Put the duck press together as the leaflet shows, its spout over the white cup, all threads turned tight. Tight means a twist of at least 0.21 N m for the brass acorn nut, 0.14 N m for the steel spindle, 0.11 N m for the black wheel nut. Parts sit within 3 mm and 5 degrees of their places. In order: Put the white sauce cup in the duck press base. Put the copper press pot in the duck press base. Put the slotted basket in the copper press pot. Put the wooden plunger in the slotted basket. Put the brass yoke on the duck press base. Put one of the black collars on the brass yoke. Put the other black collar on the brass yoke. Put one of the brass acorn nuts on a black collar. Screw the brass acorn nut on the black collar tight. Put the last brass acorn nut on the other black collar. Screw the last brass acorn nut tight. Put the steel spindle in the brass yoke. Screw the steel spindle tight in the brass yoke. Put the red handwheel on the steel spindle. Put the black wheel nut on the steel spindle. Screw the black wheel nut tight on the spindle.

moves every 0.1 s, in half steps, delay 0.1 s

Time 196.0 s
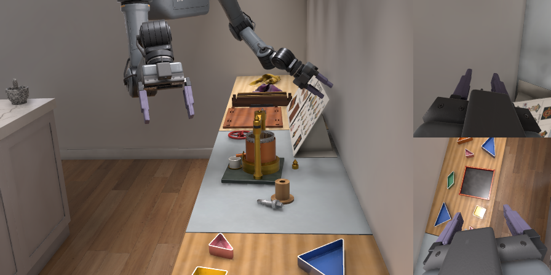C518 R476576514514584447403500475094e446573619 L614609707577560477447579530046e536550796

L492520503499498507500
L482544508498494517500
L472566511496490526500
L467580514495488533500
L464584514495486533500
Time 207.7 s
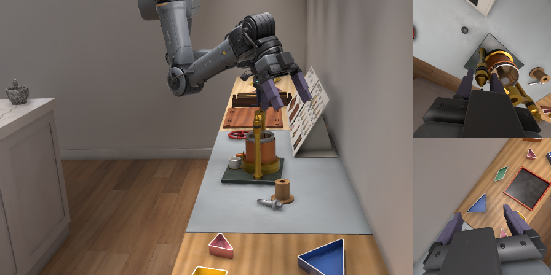C518 R552576535534584458423500437094e480573617 L553630736498600499546500411040e466573758

L498500499503398500500
L500502500502398501500
L500502500500398500500
L500502500503398500500
L500502500503398500500
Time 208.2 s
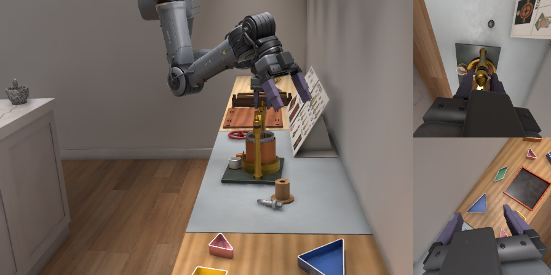C518 R552576535534584458423500437094e480573617 L553630736498600499598501479040e467573762

L502500501503400500500
L500500500502400501500
L500502500502398501500
L498502499503398500500
L500500500503398500500e513500509
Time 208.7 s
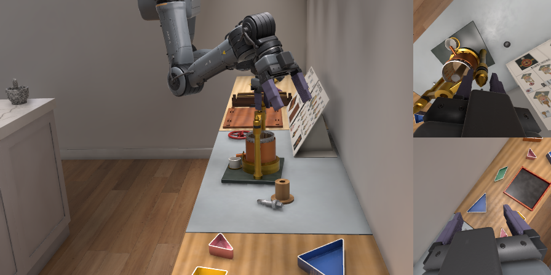C518 R552576535534584458423500437094e480573617 L553631736498600499565502576040e473573768

L502502501502398501500
L500502500502406501500e528502511
L500500500501442498500
hold
L498500499500498500500
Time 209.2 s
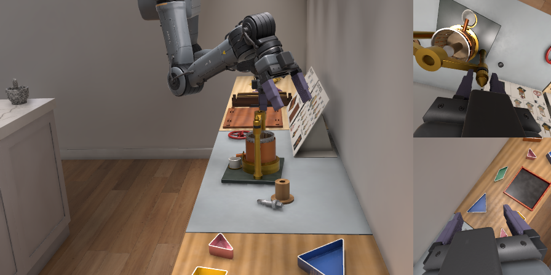C518 R552576535534584458423500437094e480573617 L553631736499600499495501600040e476574770

hold
L500500500502500501460
hold
hold
hold
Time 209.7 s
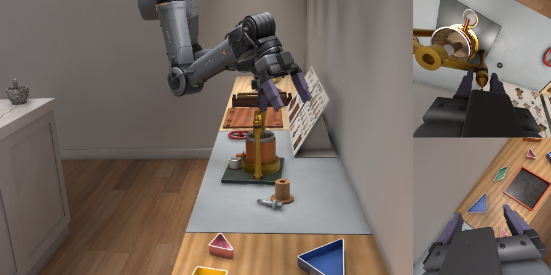C518 R552576535534584458423500437094e480573617 L553631736498600500495500600040e477573770

hold
L501500498
L501500498498508499500
L501500498497546500500
L501500498497586500500
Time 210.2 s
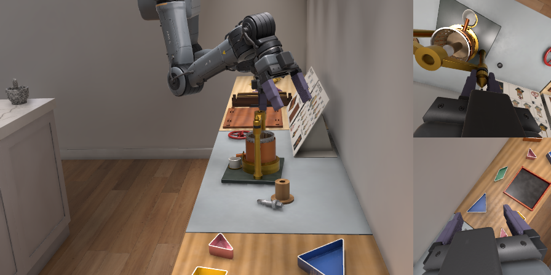C518 R552576535534584458423500437094e480573617 L553631736499600500502500600027e476573770

L501500498497602500500
L501500498496606499500
L501500498496606499500
L501500498496606499500
L501500498497606500500
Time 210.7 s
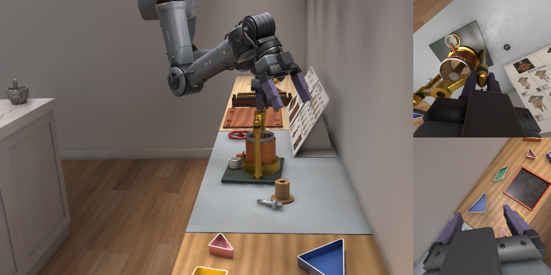C518 R552576535534584458423500437094e480573617 L553631736499600500584501554027e470573767

L501500498497604500500
L503500500497604500500
L503500500497606500500
L503500500497606500500
L503500500497606500500
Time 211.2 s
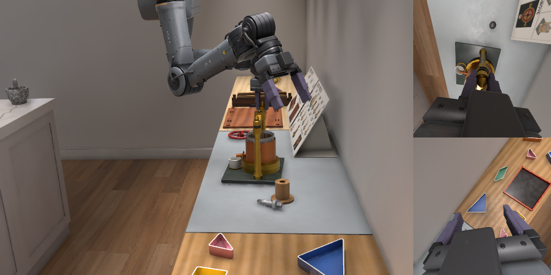C518 R552576535534584458423500437094e480573617 L552631736499600500590501457027e467573762

L503500500497604500500
L503500500497606500500
L503500500498606499500
L503500500498604499500
L503500500497606500500
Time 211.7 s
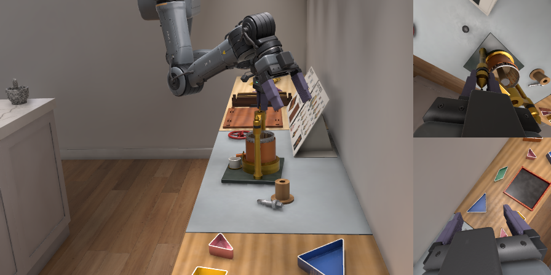C518 R552576535534584458423500437094e480573617 L552631736498600500511500401027e466573758

L503500500497606500500
L503500500496606499500
L503500500496606499500
L501500498497606500500
L501500498497604500500
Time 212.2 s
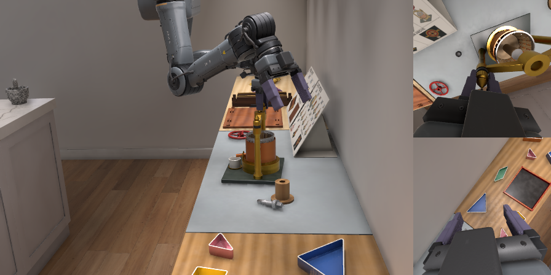C518 R552576535534584458423500437094e480573617 L552631736499600500421499439027e468573752

L501500498497604500500e519502466
L501500498497606500500
L501500498497606500500
L501500498497606500500
L501500498499604502500e513500482
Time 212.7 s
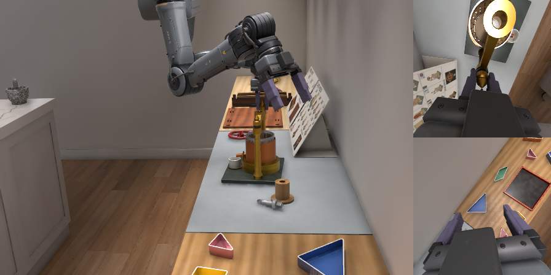C518 R552576535534584458423500437094e480573617 L552631736499600500406499535027e472573745

L501500498497604500500e505500494
L501500498497606500500e501500498
L501500498498606499500e500500500
L501500498498606499500e500500500
L501500498497600500513e500500500
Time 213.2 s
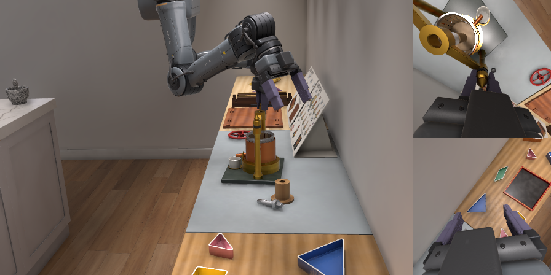C518 R552577535534584458423500437094e480573617 L553631736499600500480500598027e473573744

L501500498497562500500
L501500498498520499500
hold
hold
hold
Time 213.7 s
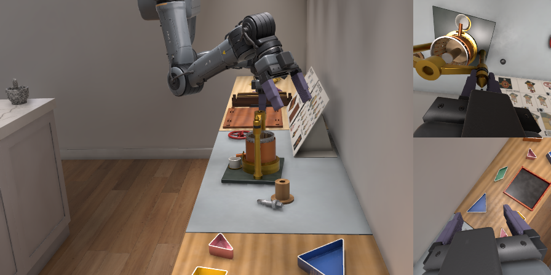C518 R552576535534584458423500437094e480573617 L553631736498600500517500599027e473573744

hold
hold
hold
hold
L500500500500456500500
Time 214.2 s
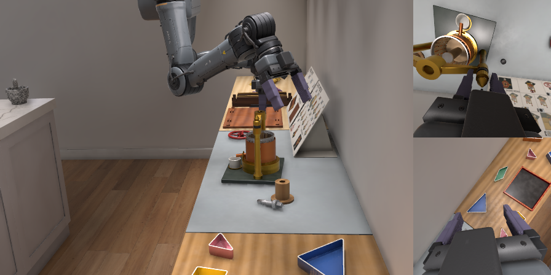C518 R552576535534584458423500437094e480573617 L553631736499600500517501599040e473573744

L500500500502412501500
L499500502502398501500
L500500500503396500500
L500500500503396500500
L500500500501396498500
